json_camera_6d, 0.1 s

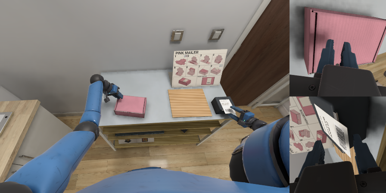R 602 102 893, -31 -40 86, 3 90 43, 52. L -176 1 921, 44 42 80, 89 -13 -43, 16. Base. Head -8 56. Camera 887, 0 -56 -83
{"right": {"position": [0.602, 0.102, 0.893], "rotation": [0.950, -0.159, 0.270, 0.029, 0.902, 0.431], "gripper": 0.052}, "left": {"position": [-0.176, 0.001, 0.921], "rotation": [0.077, -0.900, 0.429, 0.894, -0.128, -0.428], "gripper": 0.016}, "base": [0.000, 0.000, 0.000], "head": [-0.141, 0.970]}

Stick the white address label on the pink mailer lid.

{"right": {"position": [0.602, 0.101, 0.893], "rotation": [0.950, -0.161, 0.268, 0.031, 0.902, 0.431], "gripper": 0.012}, "left": {"position": [-0.176, 0.001, 0.922], "rotation": [0.077, -0.900, 0.429, 0.894, -0.128, -0.428], "gripper": 0.016}, "base": [0.000, 0.000, 0.000], "head": [-0.141, 0.970]}
